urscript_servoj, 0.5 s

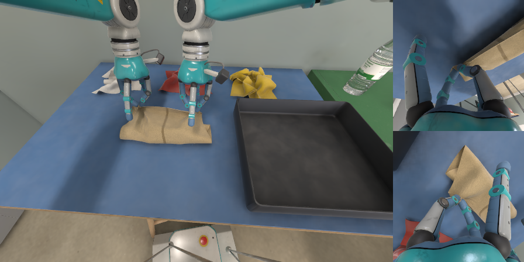R joints 66 13 -77 51 87 -79 -27, 460 -53 54, -26 6 -96, 24 97 0, 0, tips 0 -5 124, 83 0 119, 0 8 124, -77 0 121. L joints 71 9 -82 34 -90 81 -62, 505 104 53, -23 6 -97, -17 -99 -2, 0, tips 0 5 123, 75 0 122, 0 -8 123, -75 0 122. Torso joints 555. Base. Head -9 52. Camera 151 -11 343, 61 -9 -79, -15 -99 0
servoj([1.1567, 0.2235, -1.3388, 0.8978, 1.5148, -1.3833, -0.4773]) # right
rq_move(255) # right
set_thumb([0.000, -0.005, 0.124]) # right
set_index([0.083, 0.000, 0.119]) # right
set_middle([0.000, 0.008, 0.124]) # right
set_ring([-0.077, 0.000, 0.121]) # right
servoj([1.2323, 0.1523, -1.4365, 0.5874, -1.5750, 1.4143, -1.0884]) # left
rq_move(255) # left
set_thumb([0.000, 0.005, 0.123]) # left
set_index([0.075, 0.000, 0.122]) # left
set_middle([0.000, -0.008, 0.123]) # left
set_ring([-0.075, 0.000, 0.122]) # left
set_torso([0.555])
set_base([0.000, 0.000, 0.0000])
set_head([-0.1503, 0.9021])

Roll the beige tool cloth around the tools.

servoj([1.1585, 0.2156, -1.3407, 0.8716, 1.5035, -1.3705, -0.4922]) # right
set_thumb([0.000, 0.012, 0.114]) # right
set_index([0.085, 0.000, 0.117]) # right
set_middle([0.000, -0.015, 0.109]) # right
set_ring([-0.077, 0.000, 0.122]) # right
servoj([1.2340, 0.1232, -1.4364, 0.5263, -1.5790, 1.3957, -1.1190]) # left
set_thumb([0.000, -0.009, 0.114]) # left
set_middle([0.000, 0.012, 0.110]) # left
